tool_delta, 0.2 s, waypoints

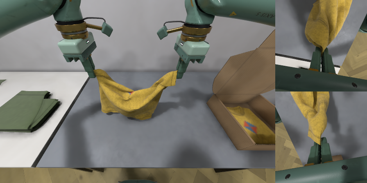R 155 198 289, 1 100 0, -1 0 100, 4. L -165 191 284, 1 100 0, 1 0 -100, 4. Base. Head 0 45. Camera 496, 0 71 71, 100 0 0

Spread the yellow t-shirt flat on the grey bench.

R500500500500500500497 L500500500500500500497 B500500500 E500500
